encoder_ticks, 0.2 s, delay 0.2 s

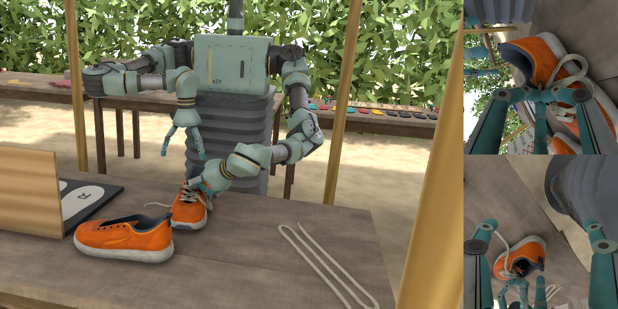R joints 77 29 -92 140 108 -111 33, 312 -83 129, 6 7 -100, -40 92 4, 142, tips 0 -82 146, 71 41 147, -71 40 147. L joints 52 17 -51 65 138 -113 -30, 474 6 82, -45 -68 -58, 1 65 -76, 0, tips 0 7 133, 6 -3 134, -7 -5 133. Torso joints 393. Base. Camera 1478 313 535, -93 -19 -32, -22 97 5
2927,2382,1007,3646,3279,784,2428,142,0,-82,146,71,41,147,-71,40,147,2635,2242,1468,2789,3617,763,1710,0,0,7,133,6,-3,134,-7,-5,133,393,0,0,2048

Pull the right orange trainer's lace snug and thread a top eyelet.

2927,2380,1007,3645,3280,784,2429,142,0,-82,146,72,41,147,-71,40,147,2637,2244,1468,2786,3620,760,1710,13,0,15,133,13,-7,133,-13,-8,132,393,0,0,2048
